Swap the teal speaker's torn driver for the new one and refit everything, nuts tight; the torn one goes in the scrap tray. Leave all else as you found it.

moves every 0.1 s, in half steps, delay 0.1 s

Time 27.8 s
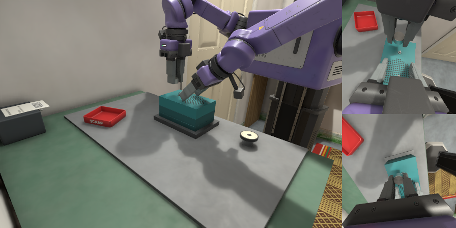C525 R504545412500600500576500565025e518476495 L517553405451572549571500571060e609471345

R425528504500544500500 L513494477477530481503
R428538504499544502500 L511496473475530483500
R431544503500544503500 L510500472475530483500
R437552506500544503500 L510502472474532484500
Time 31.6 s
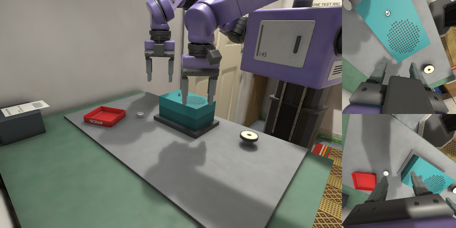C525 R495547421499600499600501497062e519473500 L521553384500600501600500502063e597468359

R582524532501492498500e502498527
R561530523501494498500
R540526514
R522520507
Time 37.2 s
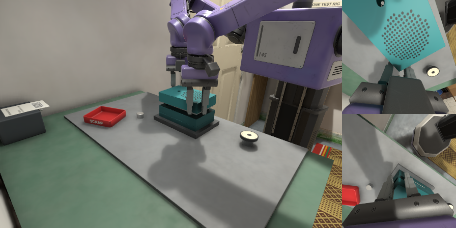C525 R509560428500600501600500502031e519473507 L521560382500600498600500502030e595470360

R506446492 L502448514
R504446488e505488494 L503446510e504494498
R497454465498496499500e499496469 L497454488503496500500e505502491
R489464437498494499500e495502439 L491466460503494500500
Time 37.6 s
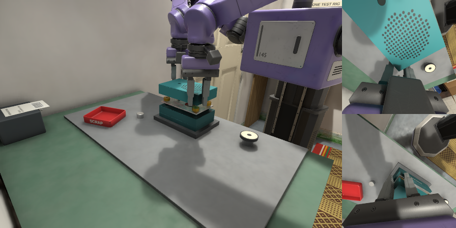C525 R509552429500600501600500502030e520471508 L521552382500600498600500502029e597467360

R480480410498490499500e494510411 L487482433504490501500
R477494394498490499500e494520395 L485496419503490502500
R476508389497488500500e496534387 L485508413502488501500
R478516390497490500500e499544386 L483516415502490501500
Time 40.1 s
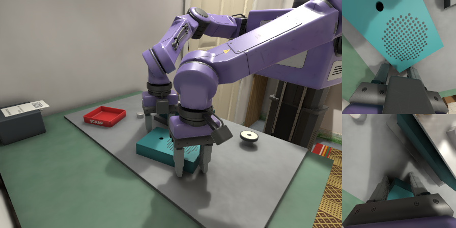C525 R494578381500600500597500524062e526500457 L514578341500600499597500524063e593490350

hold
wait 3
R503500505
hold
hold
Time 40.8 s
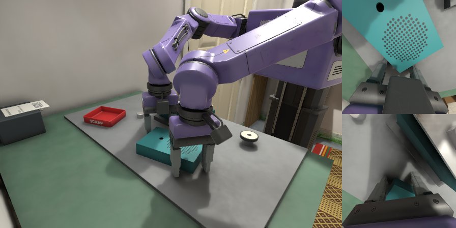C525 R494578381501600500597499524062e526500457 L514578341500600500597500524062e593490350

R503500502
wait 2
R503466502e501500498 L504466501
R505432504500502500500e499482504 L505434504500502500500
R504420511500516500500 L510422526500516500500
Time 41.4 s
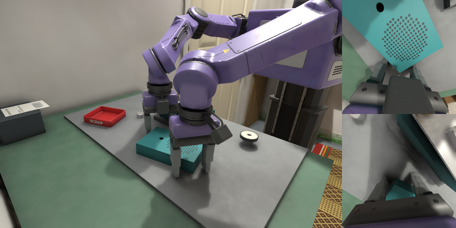C525 R494577381501600500597499524062e525500458 L514577341500600500597500524062e593489350

R507434521500532500500 L518438551500530500500e514470498
R506452531500542500500 L523456567500540500500
R506460538500546500469 L524464573500542500469
R509466543500546500500 L524470576500544500500
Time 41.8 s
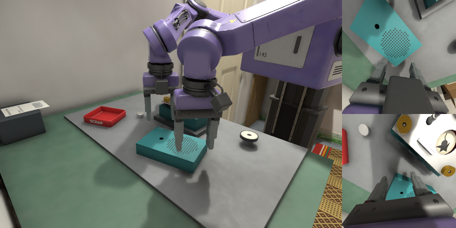C525 R495563385500600500600500505062e523489464 L516564350500600499600500506060e598480349

R508470547502546501500 L527472578500544500500
R511472550501544498500 L526474580501544498500
R510474552501544498500 L527474578501544498500
R508476550501544498500e494470539 L524476578501544498500
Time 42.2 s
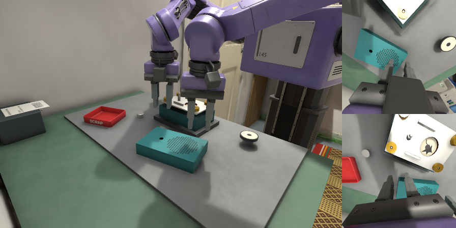C525 R496558392500600500598500479031e522482470 L520559362500600499598500482031e600475350

R508480550500546500500e496472537 L527478578500542500500
R510480552500546500500e498472537 L526478580500542500500
R510482552500544500500e503472535 L526480580500542500500
R510482552501542498500e504474534 L526480580501544498500
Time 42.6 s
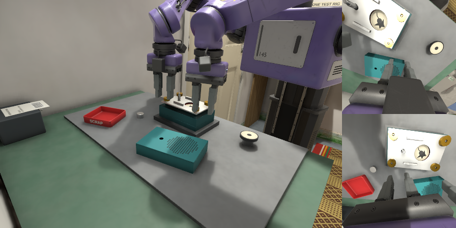C525 R497554401500600500588500452031e522475479 L524555376500600499590500456031e601471352

R508484547503538500500e503478528 L526482580501544498500
R507488533502530501500e503484518 L526486577501542498500
R505494522500518500500e501492508 L525488571500538500500
R504498511500510500500e500502500 L523494562500532500500
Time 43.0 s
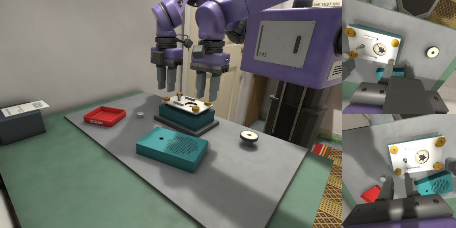C525 R498551409500600500574500433031e523469486 L529551391500600499574499433031e601469354

R503500505e498506496 L518498551500528500500
L512502533500518500500
L508504519500512500500
L505506509
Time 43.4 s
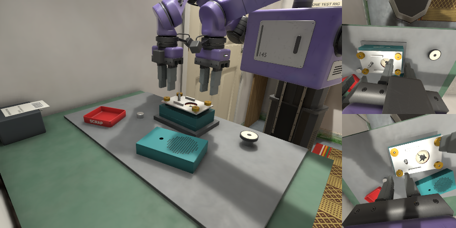C525 R498551410500600500571500429031e523468487 L532550401500600499560499420031e599468357

hold
hold
hold
hold
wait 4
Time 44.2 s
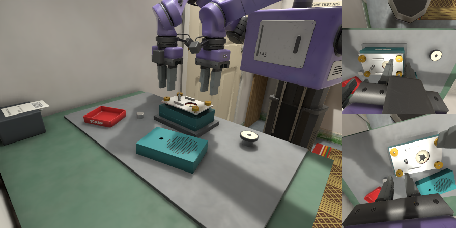C525 R498551410500600500571500429031e523468487 L532551401500600499559499419031e599469357

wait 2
R503522500 L503522500502502501500
R502540497 L503540500e486532489
R502550497 L503550500503500500500e483536489
R501544498 L501544498
R503532500 L501534498
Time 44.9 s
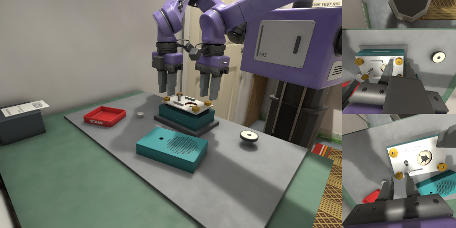C525 R498557410500600500571500429031e522471485 L532557401500600500559500419031e597473355

R503522502 L503522500
L503512502
R503506502
hold
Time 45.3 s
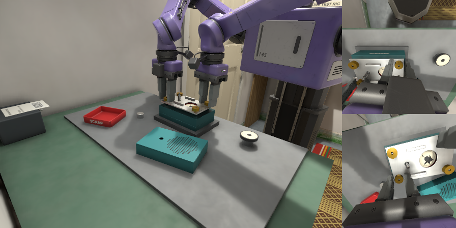C525 R498561410500600500571500429031e522472485 L532561401500600500559500419031e596474355

hold
R503502500500500500482 L503500500500500500482
hold
hold
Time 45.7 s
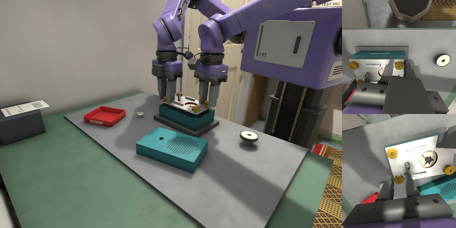C525 R498561410500600500571500429022e522472485 L532561401500600500559500419023e596474356

hold
R503500500500492500500 L503500500502492501500
R503500500500454500500 L503500500500454500500
R504500501500410500500e477536510 L503500500500410500500
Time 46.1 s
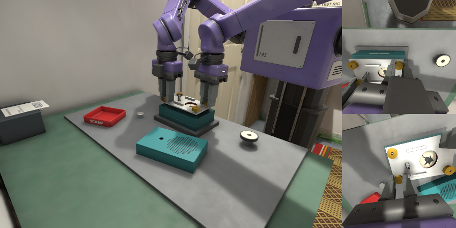C525 R498561410500600500573500431022e522472485 L532561401500600501561500421021e596474355

R504500501500378500500 L502500501500378500500
R503500502500368500500 L502500501500368500500e498462544
R502500501500366500500 L502500501498368499500
R502500501500366500500e478550511 L502500501498368499500
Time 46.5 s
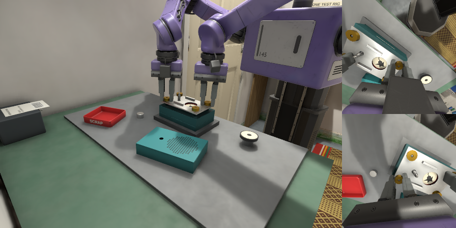C525 R498561410500600501600500498022e518477488 L532561401500600501598500482021e597467362

R502500501498366499500 L502500501498368499500
R502500501498366499500 L502500501500366500500
R502500501498368499500e483546505 L502500501500366500500e497474559
R502500501500368500500 L502500501498368499500
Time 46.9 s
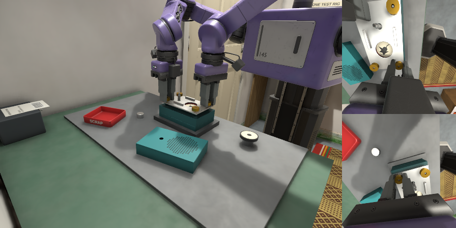C525 R499561410500600500568500573022e515484491 L532561401500600501579500561021e597459372

R502500501500368500500e488546503 L502500501498368499500
R503500500500366500500 L502500501498368499500
R503500500500368500500e491544498 L502500501500368500500
R503500500500368500500 L501500498500368500500e495496542
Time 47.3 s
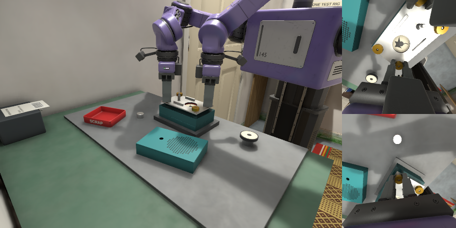C525 R499561410500600500481500598022e512493493 L532561401500600501497499600021e598453387

R503500500500368500500 L501500498500368500500e494502521
R503500500500366500500 L501500498500368500500e492506507
R503500500500366500500 L502500501500368500500e491508498
R503500500500366500500 L502500501500368500500e492508494
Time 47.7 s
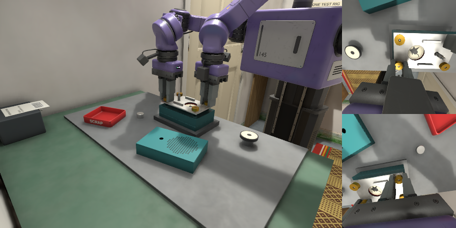C525 R498561410500600500414500552022e511500494 L532561401500600501424499565021e598453391

R503500500500368500500 L503500500500368500500e492508494
R503500500500376500500 L503500500500374500500e491508498
R503500500500414500500 L503500500500414500500
R503500500500458500500 L503500500500458500500
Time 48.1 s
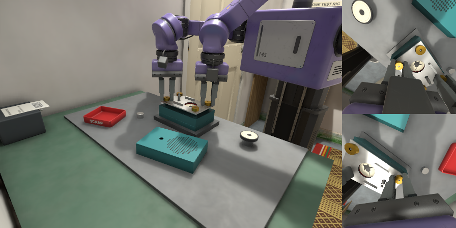C525 R498561410500600500401500485022e511504494 L532561401499600500400499500021e598453391

R503500500500488500500
hold
hold
R503500500500502500510 L503500500501502498510
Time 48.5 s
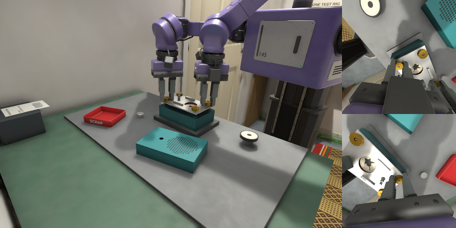C525 R498561410500600500403500474022e510506494 L532561401499600500401499490021e598452392

R503500500500510500507 L503500500500510500508
R503502500500548500500 L503502500500548500500
R503502500500590500500e502482491 L504502501500592500500
R503500500500622500500 L504502501500622500500
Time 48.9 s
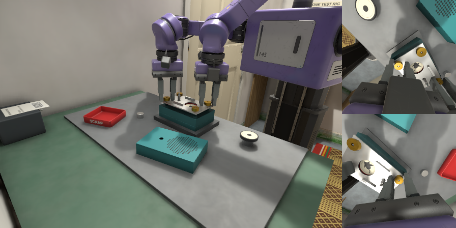C525 R498561410500600500400500491029e510505494 L532561401500600500400499507029e598453390

R503500500500630500500e503474490 L503500500500630500500e489528424
R503500500500632500500 L503502500500632500500
R504500501500632500500e505472491 L503502500500632500500
R502500501500634500500 L503502500499632502500
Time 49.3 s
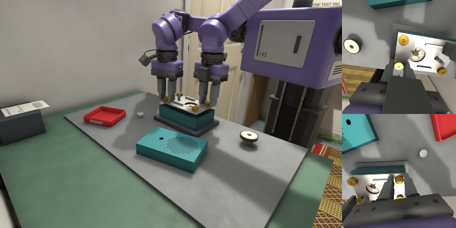C525 R498561410500600500425500566029e511499494 L532561401500600501437500578029e597456378

R503500502500634500500e506474487 L503500500499632502500e491544434
R502500501502632501500 L503500500499632502500
R504500501500632500500 L503502500500632500500
R503500500500632500500e511470483 L502502501500632500500e491554447
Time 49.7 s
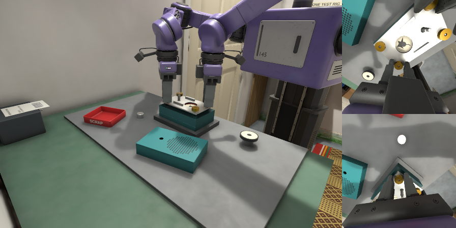C525 R498561410500600500509500600029e513491492 L532561401500600500526500597029e597464365

R503500500500632500500 L502502501500630500500
R502500501500632500500e511474480 L502500501502630501500
R502500501502632501500 L503500500500632500500
R502500501500632500500e515470478 L503502500500632500500e493558461
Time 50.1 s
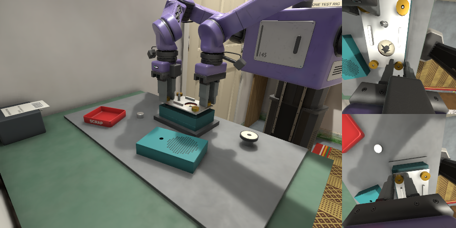C525 R498561410500600500573500568029e514486491 L532561401500600501583500555029e596471358

R503500500500632500500 L503502500499632502500
R504500501500632500500e516472477 L503502500500632503500e495558468
R503500502500632500500 L503500500500632503500
R503500502500634500500 L504502501500632500500e494558475
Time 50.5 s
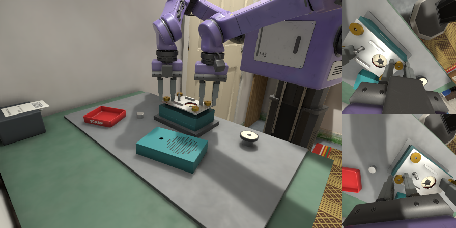C525 R499561410500600500600500492029e517478488 L532561401500600500597500475029e596480352

R502500501500626500500 L503502502500624500500
R503500500500586500500e513486477 L502502501500586500500
R503502500500542500500
hold
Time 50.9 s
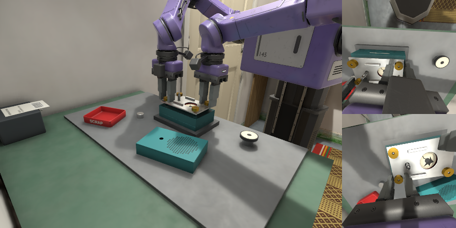C525 R499561410500600500571500430029e521472485 L532561401500600501559500419029e595488348

R502502501500500500484 L503500502500502500484
hold
hold
hold
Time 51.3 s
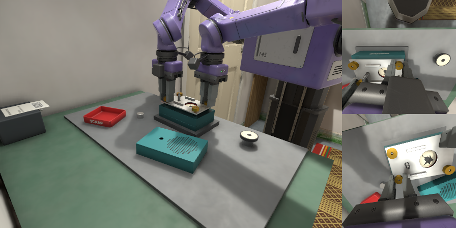C525 R498561410500600500571500429022e521472485 L532561401500600500558500419021e595488348

R504500501500492500500 L503502500500492500500
R504500501500454500500 L503502500500452500500
R504500501500410500500 L503502500500408500500e498476512
R504500501500378500500e474544513 L503502500500378500500
R504500501500368500500 L502502501500370500500
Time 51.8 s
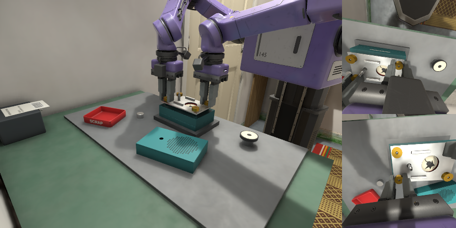C525 R498561410500600500586500449022e520474486 L532561401500600501577500436021e595485349

R503500500500366500500e474552513 L502502501500368500500
R503500500500366500500 L502502501500368500500e498456532
R503500500500364500500 L502502501500366500500
R503500500500364500500 L502502501498366499500e497460536
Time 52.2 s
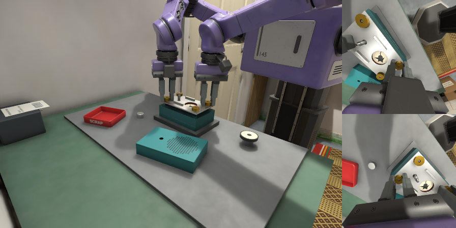C525 R498561410500600500592500538022e515483490 L532561401500600501597500524021e596474355

R503500500500366500500 L502502501498366499500
R503500500500366500500e486546504 L502502501500368500500
R502500501501366498500 L502502501500368500500
R502500501501366498500 L502502501500368500500e498464550
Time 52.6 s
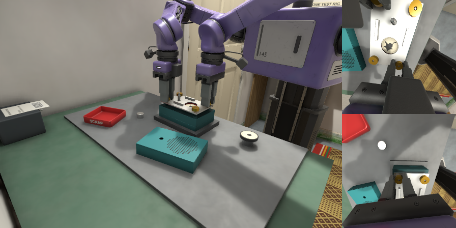C525 R499561410499600500543500590022e513488492 L532561401500600500556500583021e596468360

R503500500501368498500 L502502501500368500490
R503500500500368500500e492548501 L502502501500368500500
R503500500498366499500 L503502500500368500500
R503500500498366499500 L503502500500368500500e497478559
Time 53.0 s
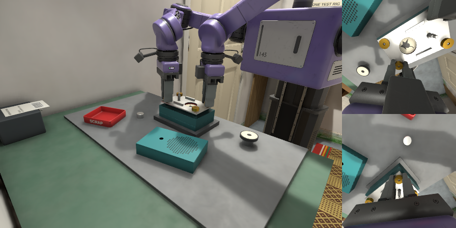C525 R499561410500600501461499592022e512495493 L532561401500600501476499597021e597460371

R503500500500366500500 L503502500500368500500
R503500500500368500500 L503500500500368500500
R503500500500368500500e498540493 L503502500498368499500e494488565
R503500500500376500500 L503502500498374499500
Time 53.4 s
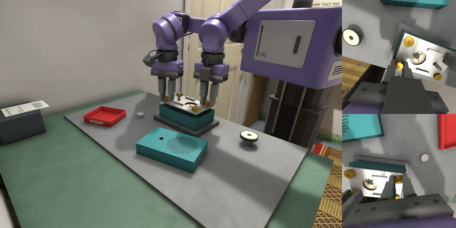C525 R498561410500600500403500523022e511502494 L532561401500600501408499538021e598454385

R503500500501414498500 L503500500498414499500
R503500500501458498500 L503500500500458500500
hold
R503500500500498500500
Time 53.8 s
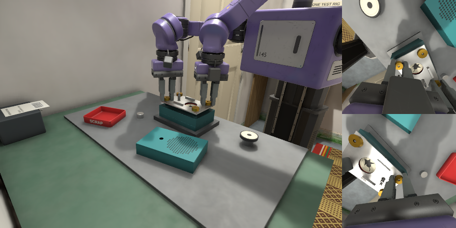C525 R498561410500600500403500475022e510505494 L532561401500600501400500491021e598453391

hold
hold
R503500500500502500510 L503502500500502500510
R503500500500510500507 L503502500500510500508
R503502500500548500500 L503502500500548500500
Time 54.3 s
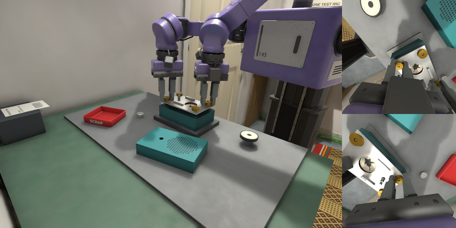C525 R498561410500600500403500475032e510505494 L532561401500600500400500491031e598453391

R503502500500590500500e502484491 L503500500500592500500
R503500500500620500500 L503500500500622500500
R503500500500630500500e502476491 L501500498500630500500e490530426
R503500500500634500500 L503502500500632500500
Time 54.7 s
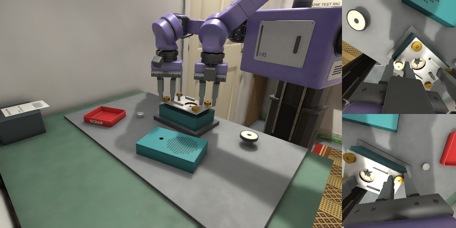C525 R498561410500600500402500520029e511502494 L532561401500600501407500536029e598454385

R503500500500634500500e505474491 L503502500499632502500
R502500501500632500500 L503502500500632503500
R503500502500632500500e506472489 L503500500502630501500e490546433
R502500501502632501500 L503500500500632500500
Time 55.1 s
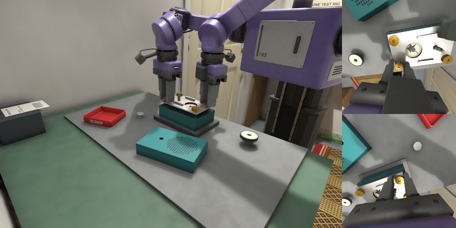C525 R498561410500600500458500591029e512494493 L532561401500600500474499597029e597461369

R503500500502632501500e507472485 L503502500499632502500e491552441
R503500500502632501500 L502502501499632502500
R504500501500632500500 L503502502500632500500e492556450
R502500501500634500500 L503500500500632500500
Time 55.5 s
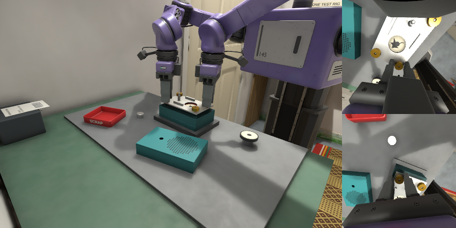C525 R498561410500600501529499596029e513490492 L532561401500600501545500589029e597467362

R502500501500632500500e512470482 L503502500500632500500e492558458
R502500501502632501500 L503502500499632502500
R503502502502632501500e515472478 L503502500499632502500e493558467
R504502501500632500500 L503502500499632502500
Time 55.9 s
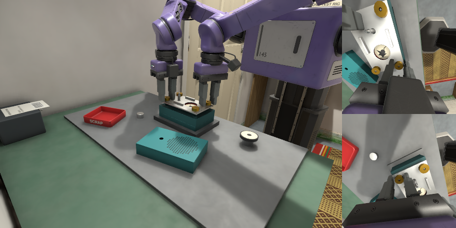C525 R498561410500600501595500533029e516480489 L532561401500600500599500516029e596478353

R503500502500632500500e517472475 L503502500500630500500
R503500500500632500500 L502502501500632500500
R502500501500626500500e520474472 L502500501502624501500e495554481
R502500501500586500500 L502500501502586501500
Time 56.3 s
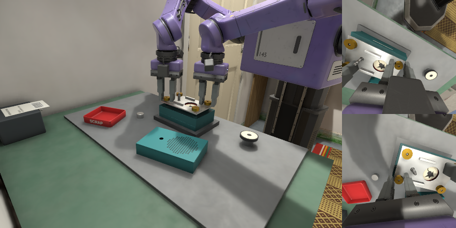C525 R499561410501600500592500461029e519475487 L532561401500600500585500447029e595484349

R502500501500542500500
L504502501499512502500
R502500501502500501484 L503502502500502500484
L503502502500500500500
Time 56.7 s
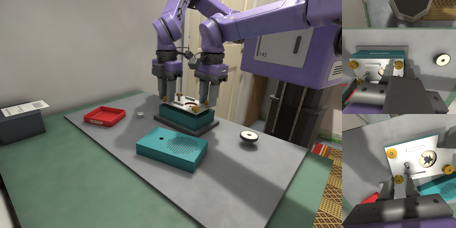C525 R498561410501600500570500429029e521472485 L532561401500600501558501419029e596489347

hold
R504500501500500500500
R504500501500492500500 L503500500500492500500
R504500501500454500500 L502500501500452500500
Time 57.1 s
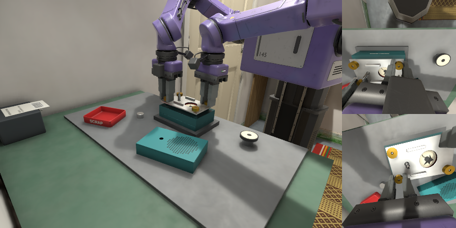C525 R498561410500600501571500429022e521472485 L532561401500600501558501419021e596488347

R504500501500410500500e478536511 L502500501500408500500e496474515
R504500501500378500500 L502500501500378500500
R504500501500368500500 L502500501500370500500e497462523
R503500502498366499500 L502500501500368500500
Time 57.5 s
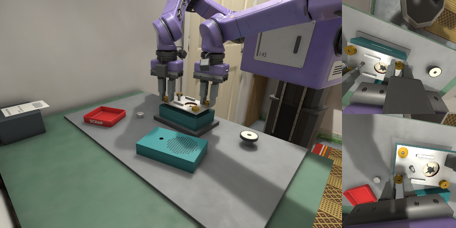C525 R498561410500600501597500477022e518477488 L532561401500600501593501462021e596481350

R502500501498366499500e478550511 L502500501500368500500e496460530
R502500501498366499500 L502500501501366498500
R502500501498368499500e482550506 L502500501501366498500e497460536
R502500501500368500500 L502500501501366498500
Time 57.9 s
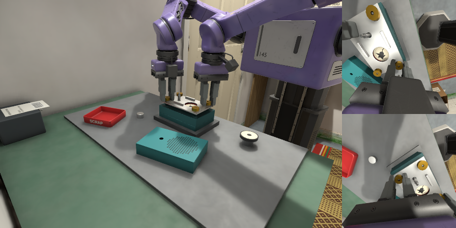C525 R499561410500600500587500549022e515483490 L532561401499600501594500534021e596475354

R502500501500368500500e486548504 L503500500498368499500e496462543
R502500501500366500500 L503500500498368499500
R502502501500366500500 L503500500498368499500
R502500501500368500500e491542498 L503500500500368500500e496464553
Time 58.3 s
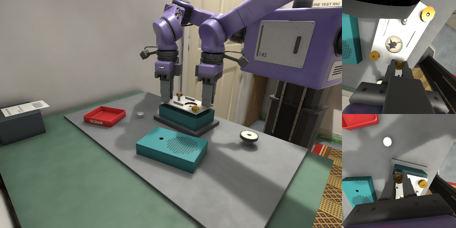C525 R499561410500600500512500599022e512492493 L532561401500600501528500596021e597464365

R500500500500368500500 L503500500500368500500
R500502500500368500500 L503500500500368500500
R501502498500366500500e495542496 L503500500500366500500e495476560
R501502498500366500500 L503500500500366500500
